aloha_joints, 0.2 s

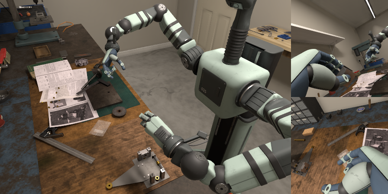R joints 163 50 15 101 3 -48 21, 486 -202 1112, -25 87 -43, 90 5 -43, 33, tips 13 8 104, 13 71 105, 5 36 62, -8 34 55. L joints 131 49 23 102 -55 -28 -38, 491 106 1099, -6 -89 -46, -48 42 -77, 8, tips 16 -33 104, 18 -56 105, 2 -53 102, -9 -33 55. Torso joints 655. Base. Camera 711 519 1544, -36 -71 -60, -90 45 0
[2.284, 0.855, 0.405, 1.773, -0.957, -0.493, -0.671, 0.10, 0.016, -0.033, 0.104, 0.018, -0.056, 0.105, 0.002, -0.053, 0.102, -0.009, -0.033, 0.055, 2.853, 0.876, 0.265, 1.766, 0.056, -0.845, 0.368, 0.41, 0.013, 0.008, 0.104, 0.013, 0.071, 0.105, 0.005, 0.036, 0.062, -0.008, 0.034, 0.055, 0.655, 0.000, 0.000, 0.000]

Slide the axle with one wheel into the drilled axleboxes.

[2.359, 0.815, 0.327, 1.691, -0.923, -0.646, -0.756, 0.00, 0.018, -0.059, 0.091, 0.018, -0.041, 0.100, 0.004, -0.041, 0.096, -0.009, -0.033, 0.055, 2.874, 0.828, 0.131, 1.635, 0.031, -0.989, 0.100, 0.42, 0.013, 0.008, 0.104, 0.013, 0.072, 0.105, 0.005, 0.036, 0.062, -0.008, 0.034, 0.055, 0.655, 0.000, 0.000, 0.000]
